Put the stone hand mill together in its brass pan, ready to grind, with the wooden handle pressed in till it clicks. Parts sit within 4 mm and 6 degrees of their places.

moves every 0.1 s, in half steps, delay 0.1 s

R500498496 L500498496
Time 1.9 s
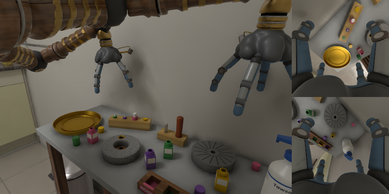C520 R575542368500600507573505432195t500390679i609500679m500609679r391500679e472483381 L458560467511599502584492447195t500610679i610500679m500390679r390500679e358534477

R500496496 L500494496
R500486496e504490500 L500484498e502488500
R498472496e504474500 L500472498e502472500
R498460496e504464500 L498460496e502462500
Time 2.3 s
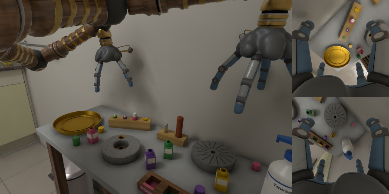C520 R575539368500600507573505432195t500390679i609500679m500609679r391500679e472480381 L458557467511599502584492447195t500610679i610500679m500390679r390500679e358531478

R498452496e504460500 L497450494e504458502
R500446496e506456497 L500444496e506452503
R500452496e506460499 L500450496e506456501
R500458498e504462500 L500458498e502460500
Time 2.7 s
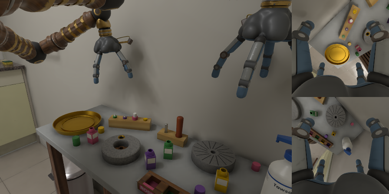C520 R574528368500600507573505432195t500390679i609500679m500609679r391500679e473470380 L458546467511599502584492447195t500610679i610500679m500390679r390500679e358521478

R500460498e504462500 L500460498e502460500
R500458496e504462500 L500458496e502460500
R500456496e504460500 L500454496e504458500
R500454496e504458500 L500452496e504456502
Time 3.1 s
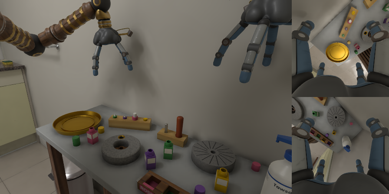C520 R575518369500600507573505432195t500390679i609500679m500609679r391500679e472461380 L458535467511599502584492447195t500610679i610500679m500390679r390500679e358512478

R500458496e504462500 L500456496e502460500
R500458496e504462500 L500458496e502460500
R500456496e504460500 L500456496e502458500
R498458496e504460500 L498456496e502458500
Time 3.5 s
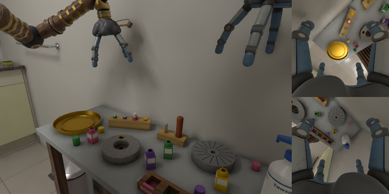C520 R575509369500600507573505432195t500390679i609500679m500609679r391500679e473451380 L458527467511599502584492447195t500610679i610500679m500390679r390500679e358503478

R498466496e504466500 L498464496e500464498
R500478496e504476500 L500478496e500474498
hold
R500498496
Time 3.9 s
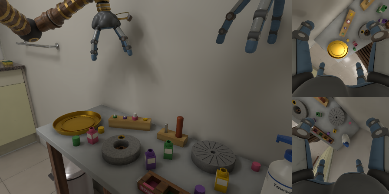C520 R575505368500600507573505432195t500390679i609500679m500609679r391500679e472445381 L458522467511599502584492447195t500610679i610500679m500390679r390500679e357497477

hold
hold
hold
R492490485502500496500t500503500i497500500m500497500r503500500 L508502483502502500500t500497500i496500500m500504500r504500500e505486506
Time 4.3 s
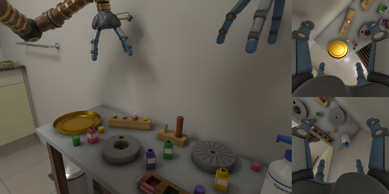C520 R575505369500600507573505432195t500390679i609500679m500609679r391500679e472445381 L458523467511599502584492447195t500610679i610500679m500390679r390500679e357497477

R487480473505500491500t500509500i491500500m500491500r509500500 L522512465506506497500t500491500i491500500m500509500r509500500e507462513
R481466458507502487500t500512500i488500500m500488500r512500500 L538524446508510495500t500488500i488500500m500512500r512500500e516448518
R476454442508502481500t500510500i489500500m500489500r511500500 L551532432509514493500t500498501i496500501m500504501r504500501e538468514
R471448437510502477500t500507500i489500500m500489500r511500500 L560536423511514491500t500491502i484500503m500516503r516500503e557506506
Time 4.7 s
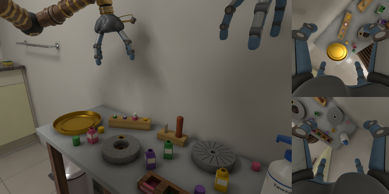C520 R571498361510599512573501431175t500403679i597500679m500597679r403500679e465442382 L466528457514599507580493441179t500600679i599500679m500401679r401500679e362489481

R469448435511502475500t500505500i489500500m500489500r511500500 L564538419513514487500t500501500i498500500m500502500r502500500e560526500
R472456441511502473500t500505500i489500500m500489500r511500500 L564540421516516480500t500499499e554534494
R477466450511502473500t500506500i489500500m500489500r511500500 L562540425517516474500t500501498
R482478464511502475500t500508500i489500500m500489500r511500500 L557536432517514470500t500491501i487500501m500513501r513500501e532568477
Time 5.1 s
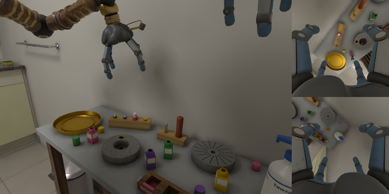C520 R566489349530593521571492430155t500410679i584500679m500584679r416500679e454439383 L481537441527595516572491431175t500599679i596500680m500404680r404500680e374495480

R487486473510502477500t500508500i489500500m500489500r511500500 L552532440519512468500t500498499i501500499m500499499r499500499e520590464
R492496483506502483500t500509500i489500500m500489500r511500500 L547530447517512468500t500501500e505612449
R495502490505502491500t500509500i496500500m500496500r504500500 L545528451517512468500t500504499e493622436
R499502494502500496500t500509500i496500500m500496500r504500500 L547528451517512466500e484624423
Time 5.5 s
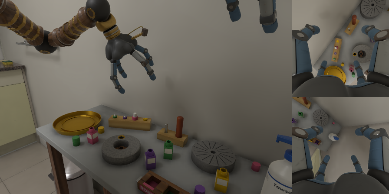C520 R564487346542587526569488429132t500421679i572500679m500572679r428500679e449440383 L492544430550584524562484424173t500597679i596500679m500404679r404500679e377517470

Rt500509500 L551530448515512466500e477614418
Rt500500499i494500499m500494499r506500499 L560536443513514468500
Rt500508499i482500497m500482497r518500497 L572540438511518475500
Rt500503500i500500499m500500499r500500499 L580540439507520491500e545558447
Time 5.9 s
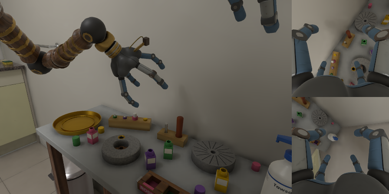C520 R565487346543587526569487429118t500427679i565500678m500565678r435500678e449440384 L507551418569568524550480416174t500597679i597500679m500403679r403500679e376535456

R500500496i505500501m500505501r495500501 L583540445501520510500e578554441
L578536454498518522500e597536449
L568530463497516528500e603510467
Ri501500500m500501500r499500500 L559524468495514531500e604494477
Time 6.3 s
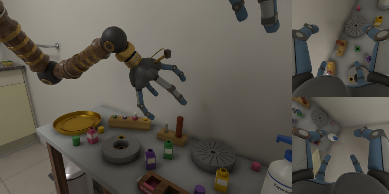C520 R565487345543587526569487429120t500430679i570500679m500570679r430500679e448440384 L525560407558580513539487409174t500597679i597500679m500403679r403500679e397543446

L553520472497512530500
L556520474497512532500
L564522475495512533500
L571528472495512533500e617440488
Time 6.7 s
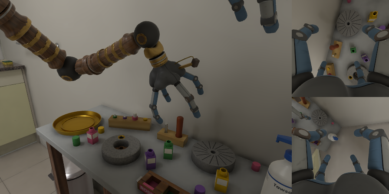C520 R564487346543587526569487429120t500430679i570500679m500570679r430500679e448440384 L536565403540591507534492406174t500597679i597500679m500403679r403500679e421535444

L573532470497512532500e618436477
L573536470497514532500e613440464
L569542471497514530500e605444451
L562546473497514526500e595450444
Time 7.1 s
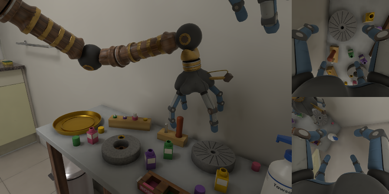C520 R565487345543587526569487429120t500430679i570500679m500570679r430500679e448440384 L551574397515599502526498403174t500597679i597500679m500403679r403500679e446521436

L552548478499514524500
L546554483500512520500
L541566486499508510500
L531576489
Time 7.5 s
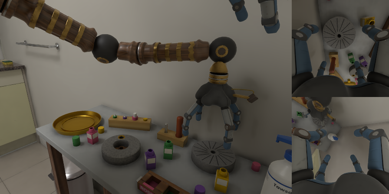C520 R565487345543587526569487429120t500430679i570500679m500570679r430500679e448440384 L562587392499600500517500402174t500597679i597500679m500403679r403500679e462514422

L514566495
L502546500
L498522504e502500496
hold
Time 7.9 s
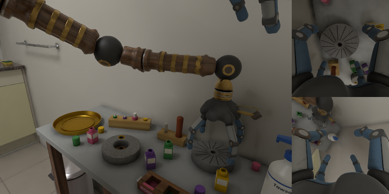C520 R565487345543587526569487429120t500430679i570500679m500570679r430500679e448440384 L564598391499600500517500401174t500597679i597500679m500403679r403500679e464515417

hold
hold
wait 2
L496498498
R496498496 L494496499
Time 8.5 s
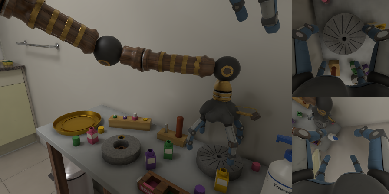C520 R565487345543587526569487429120t500430679i570500679m500570679r430500679e448440384 L564598391500600500517500401174t500597679i597500679m500403679r403500679e463515418

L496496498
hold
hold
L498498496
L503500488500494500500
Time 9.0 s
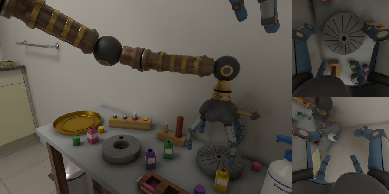C520 R565487345543587526569487429120t500430679i570500679m500570679r430500679e448440384 L564597391500600500517500402174t500597679i597500679m500403679r403500679e463515418

L508502477500488500500
L511508471500486500500
L511518471500486500500
R498498498 L508534479502490500500
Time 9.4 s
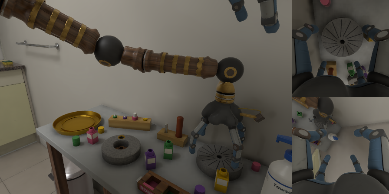C520 R565487345543587526569487429120t500430679i570500679m500570679r430500679e448440384 L566599387500600500526500403174t500597679i597500679m500403679r403500679e466515412

L503544490t500495500i497500500m500503500r503500500
L498542496t500489500i491500500m500509500r509500500
L496534498t500487500i487500500m500513500r513500500
L496518500i487500500m500513500r513500500
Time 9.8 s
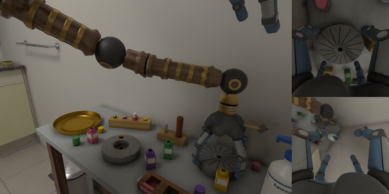C520 R565487345543587526569487429120t500430679i570500679m500570679r430500679e448440384 L567608385499600501529501404161t500590679i591500679m500409679r409500679e467517406

Lt500502501i494500501m500505501r505500501
Lt500492501i480500501m500519501r518500501
Lt500480501i465500499m501534499r533500499
Lt500475500i459500498m501538498r538499498
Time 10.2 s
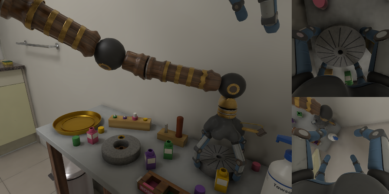C520 R565487345543587526569487429120t500430679i570500679m500570679r430500679e448440384 L567610385500600501529501404154t500588679i588501679m500414679r415501679e467517406

hold
hold
L498480498500502500500
L498458498
L498420500500506498500e503476532
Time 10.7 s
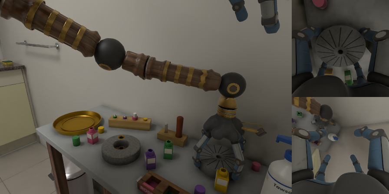C520 R565487345543587526569487429120t500430679i570500679m500570679r430500679e448440384 L567607385499600501528501404152t500587680i587501679m500415679r415501679e466517408

L492384503500510498500e505470544
L481374508500512500500r537500497e497470549
L467380514498514500500e490474553
L452394523498516500500e476482563
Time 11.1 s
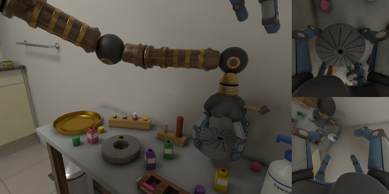C520 R565487345543587526569487429120t500430679i570500679m500570679r430500679e448440384 L563584387501600500519500402152t500587680i587501679m500416679r415501679e464513420

L437408531500516502500e467492564
L420426539500516502500e453504567
L410442544498514502500e441512569
L402462547498514502500e433514567
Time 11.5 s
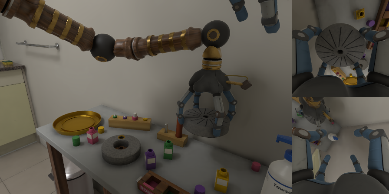C520 R565487345543587526569487429120t500430679i570500679m500570679r430500679e448440384 L547569395501600500507500400152t500587680i587501679m500416679r415501679e452515436

L400476547500512502500e430498576
L398486547500512504500m500536497r537501497e428478584
L397490549500512504500e424476578
L399492549500512502500e419472575
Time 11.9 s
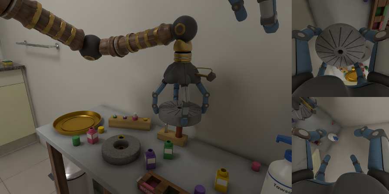C520 R564487346543587526569487429120t500430679i570500679m500570679r430500679e448440384 L526568406501600501497501400152t500587680i587501679m500416679r415501679e434514453

L398492547498510502500e417468571
L398492547498510504500e412482558
L398490547500512504500e408498544
L398490547500512502500e403502536
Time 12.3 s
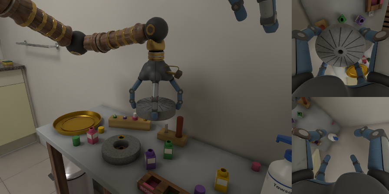C520 R564487346543587526569487429120t500430679i570500679m500570679r430500679e448440384 L504568416501600501489501401152t500588680i587501679m500416679r415501679e413511466

L400490547500510502500e402476545
L400490547498510502500e402454547
L398490547498512504500e397462537
L398490547500512502500e392476524
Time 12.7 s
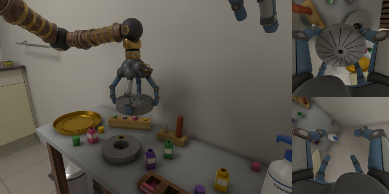C520 R564487346543587526569487429120t500430679i570500679m500570679r430500679e448440383 L479568429501600500479500402152t500588680i587501679m500416679r415501679e389506475

L400492545500510502500e389482514
L400490545500510502500e386480508
L400490547500512502500e386476502
L400490547500512502500m501536497r537502497e385474496
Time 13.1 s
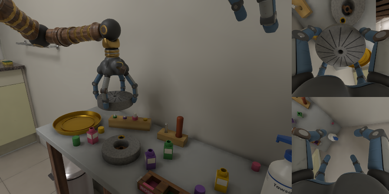C520 R564487346543587526569487429120t500430679i570500679m500570679r430500679e448440383 L460568438501600500471501404152t500588680i587501679m500416679r415501679e363502476

L400490545500510502500e384470488
L400492547500510502500e385464482
L400494547500510502500e387466474
L400498545500512502500e390468465
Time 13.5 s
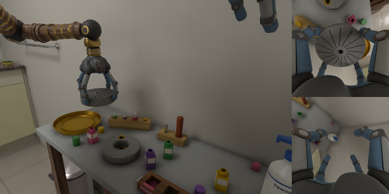C520 R564487346543587526569487429120t500430679i570500679m500570679r430500679e449440383 L438568449501600500463501407152t500588680i587501679m500416679r415501679e336496471

L404508542500512502500e397470461
L408524542500512502500e407474458
L416540539500512500500e421484454
L429560534500508500500e441498458
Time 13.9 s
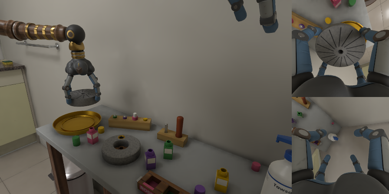C520 R564487346543587526569487429120t500430679i570500679m500570679r430500679e449440383 L418575459501600500454500411152t500588680i587501679m500416679r415501679e314491461

L444576524500504502500e467494477
L463584514e492488499
L479580506t500477500m500538497r538499497e504506502
L492560501e508524497
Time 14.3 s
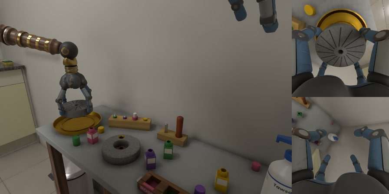C520 R564487346543587526569487429120t500430679i570500679m500570679r430500679e449440383 L409595464500600500452500412152t500588680i587501679m500416679r415501679e310492458

L498536496e506522495
L499510494e504508500
L498494496e502500502
Le502496504
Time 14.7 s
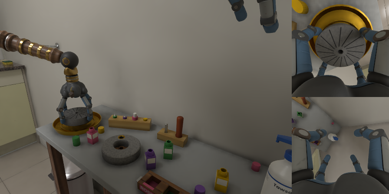C520 R564487346543587526569487429120t500430679i570500679m500570679r430500679e449440383 L408602464500600500452500412152t500588680i587501679m500416679r415501679e310495457

hold
L502492498
L500502498502500498500
L500514498
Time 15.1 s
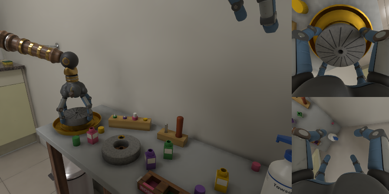C520 R564487346543587526569487429120t500430679i570500679m500570679r430500679e449440383 L408603464501600500452501412152t500588680i587501679m500416679r415501679e310496456

L500518498
L500516498
L500510498
L500504496
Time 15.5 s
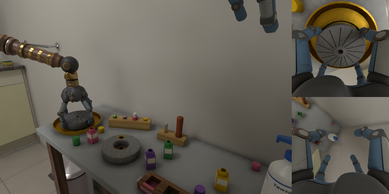C520 R564487346543587526569487429120t500430679i570500679m500570679r430500679e449440383 L408608464501600500452501412152t500588680i587501679m500416679r415501679e311499456

hold
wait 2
L498502496t500484501i470499499m500529499r529499499
L498498496t500494501i490500501m500510501r510500501
Lt500501500i501500500m500499500r499500500
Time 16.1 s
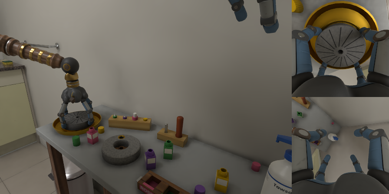C520 R564487345543587526569487429120t500430679i570500679m500570679r430500679e449440383 L409608464500600500452501412153t500588680i587501679m500416679r415501679e311499456

L500496498t500501500i501500500m500499500r499500500
Lt500501500i501500500m500499500r498500500
Lt500502500i501500500m500498500r498500500
Lt500505500i505500500m500494500r495500500
L500494496t500508499i510499500m500491500r492499500
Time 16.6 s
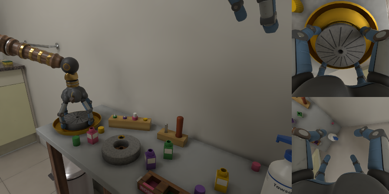C520 R564487346543587526569487429120t500430679i570500679m500570679r430500679e449440383 L408608464501600501452501412159t500591680i590502679m500413679r412501679e311499456

L500478496t500505500i507499500
L500460496502502500500t500492499i497499499m500502499r502499499e497474508
L505442493510508497500t500484500i489499500m500510500r510500500e493462511
L515434490517516494500t500485500i489499500r511500500e493466509
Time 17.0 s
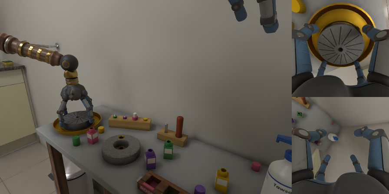C520 R564487346543587526569487429120t500430679i570500679m500570679r430500679e449440384 L409602464501600502451503413164t500591679i594501679m500408679r408500679e310494457

L529440485523518492500t500492500i488500500m500511500r512500500
L542454481529518491500t500498500i488500500m500511500r511500500
L554468478531518489500t500499500i488500500m500511500r511500500
L564476475529516485500t500496500i488500500m500511500r512500500
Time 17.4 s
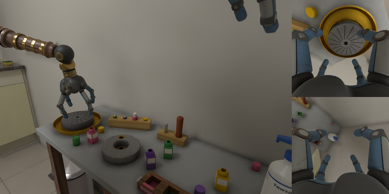C520 R564487345543587526569487429120t500430679i570500679m500570679r430500679e449440383 L416591462509597520441522423139t500581679i579500679m500422679r422500679e311494458

L577482472528516481500t500493500i488500500m500511500r512500500
L589486466526518479500t500492500i488500500m500511500r512500500
L597490466520518480500t500492500i488500500m500512500r512500500
L601496465514518482500t500489500i488500500m500512500r512500500e566550515
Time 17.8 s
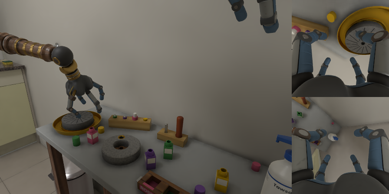C520 R564487346543587526569487429120t500430679i570500679m500570679r430500679e449440383 L435587456526589536436544437119t500573679i565500679m500434679r436500679e320506459

L603498465511518487500t500489500i488500500m500513500r513500500e577540524
L605498467507520489500t500488500i488500500m500513500r513500500
L605498467501522494500t500488500i488500500m500513500r513500500
L603498467498522498500t500487500i488500500m500513500r513500500
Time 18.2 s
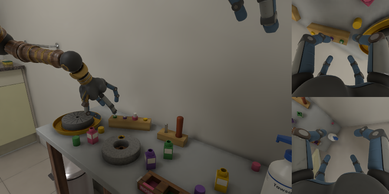C520 R564487346543587526569487429120t500430679i570500679m500570679r430500679e449440384 L458587450539584537432554450090t500559679i551500679m500449679r451500679e339514464

L603498469494520505500t500487500i488500500m500513500r513500500
L604498471489520513500t500487500i488500500m500514500r513500500e627492537
L605496469486518520500t500487500i488500500m500507500r506500500e641482535
L605494469484518524500t500487499i494500499m500507499r506500499e645480525
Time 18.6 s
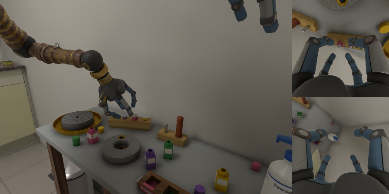C520 R564487345543587526569487429120t500430679i570500679m500570679r430500679e449440384 L481587443538589526422546458058t500542679i537500679m500465680r466500680e367513471

L605496469484516524500t500495499m500503499r502500499e646478513
L606496471484514524500t500495497i490500496m500513495r512500495e645478501
L604498471487514526500t500498500i498500500m500502500r502500500e648476488
L597500470487516528500t500497500i497500499m500504499r504500499e647472478
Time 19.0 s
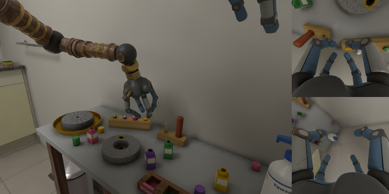C520 R565487346543587526569487429120t500430679i570500679m500570679r430500679e448440384 L504587437522597511410524463040t500533677i528500677m500473677r473500677e400508472

L586502473489516525500t500490496i488500494m500513494r513500494
L570504478490516523500t500500501i502500501m500497501r497500501
L543506485494514515500t500500501i500500501m500499500r499500500
L519506492497510508500t500496499i495500498m500504498r504500498
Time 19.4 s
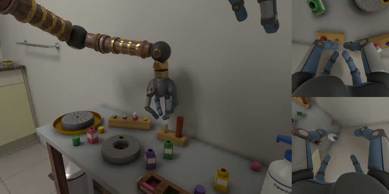C520 R565487345543587526569487429120t500430679i570500679m500570679r430500679e448440384 L522589431502600501403502475034t500529678i526500677m500475677r476500677e423504465

L506504497t500501500i502500501m500497501r497500501
Lt500502502i505500503m500494503r494500503
Li508500504r491500504
L498498496500500500500t500501501
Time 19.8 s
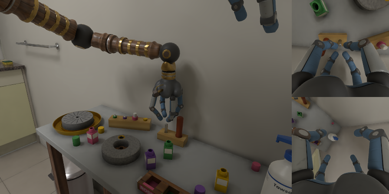C520 R564487346543587526569487429120t500430679i570500679m500570679r430500679e448440384 L523589431501600500403501476037t500529678i527500678m500473678r473500678e425504464

hold
L500500496
L500510498
L500522498
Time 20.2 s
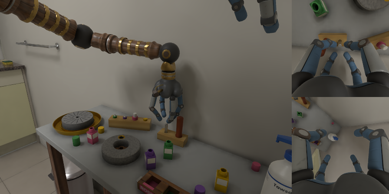C520 R564487345543587526569487429120t500430679i570500679m500570679r430500679e448440384 L523590431500600500403500476039t500529679i529500679m500471679r471500679e425505464

L500534496
L500538496t500498500i497500500m500503500r502500500e511514487
L500534496500502500500t500495500i495500500m500505500r505500500e509510489
L500524498i495500500m500505500
